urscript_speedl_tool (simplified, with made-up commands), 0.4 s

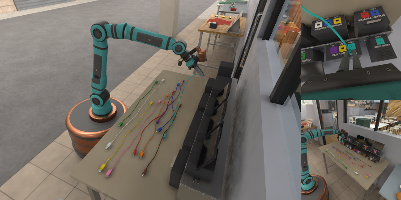R 345 557 1058, 68 68 -26, 36 0 93, 11. Camera 783, 1 60 80, 100 -1 0

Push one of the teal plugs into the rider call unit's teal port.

speedl(in_tool([-0.035, 0.007, 0.040, 0.04, 0.01, 0.03]), a=5)
rq_move(255)
